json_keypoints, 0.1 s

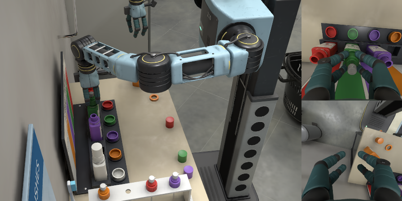R 336 -294 1000, 0 0 -100, -32 95 0, 28, tips 19 -22 131, 19 22 131, -19 22 131, -19 -22 131. L 540 55 936, -1 0 -100, -12 99 0, 12, tips 19 15 131, 19 -13 131, -19 -14 131, -19 15 131. Base. Camera 460 1059 1789, -10 -75 -66, -99 13 0
{"right": {"points": [336.0, -294.2, 1119.6, 343.8, -316.9, 999.7, 328.7, -271.7, 999.6], "thumb": [18.6, -21.8, 131.4], "index": [18.6, 21.9, 131.4], "middle": [-18.6, 22.0, 131.3], "ring": [-18.6, -21.9, 131.1]}, "left": {"points": [540.3, 55.1, 1055.6, 537.7, 70.9, 935.7, 541.6, 39.5, 935.6], "thumb": [18.7, 14.5, 131.3], "index": [18.6, -13.4, 131.0], "middle": [-18.6, -13.8, 131.3], "ring": [-18.6, 15.3, 131.1]}, "base": [0.0, 0.0, 0.000]}

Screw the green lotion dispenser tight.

{"right": {"points": [336.1, -294.4, 1119.5, 343.8, -317.0, 999.5, 328.8, -271.8, 999.5], "index": [18.6, 21.5, 131.6], "middle": [-18.6, 22.4, 131.3], "ring": [-18.6, -22.5, 131.5]}, "left": {"points": [540.8, 55.8, 1055.3, 544.2, 65.6, 935.2, 535.3, 45.3, 935.3], "thumb": [18.7, 7.5, 129.3], "index": [18.6, -7.4, 129.0], "middle": [-18.6, -5.8, 128.3], "ring": [-18.6, 5.3, 128.1]}}
